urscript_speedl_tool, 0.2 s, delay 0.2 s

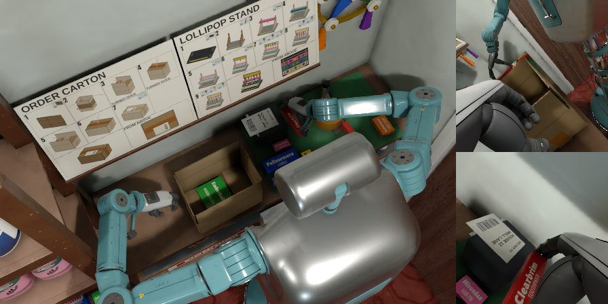R 155 1518 840, -8 100 -4, -52 -1 85, 96, tips 16 -17 120, 21 111 121, 4 110 123. L -260 1436 490, 6 100 3, -87 7 -48, 24, tips 15 -27 124, 21 -66 125, 4 -66 125. Base. Camera 1648, -5 90 43, 100 5 0

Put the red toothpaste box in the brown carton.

speedl(in_tool([0.272, -0.002, -0.122, 0.10, -0.01, -0.86]), a=5) # right
rq_move(0) # right
set_thumb([0.000, 0.000, 0.000]) # right
set_index([0.000, 0.000, 0.000]) # right
set_middle([0.000, 0.000, 0.000]) # right
speedl(in_tool([0.000, 0.000, 0.000, 0.00, 0.00, 0.00]), a=5) # left
rq_move(191) # left
set_thumb([0.000, 0.000, 0.000]) # left
set_index([0.000, 0.000, 0.000]) # left
set_middle([0.000, 0.000, 0.000]) # left
set_base([0.000, 0.000, 0.00])
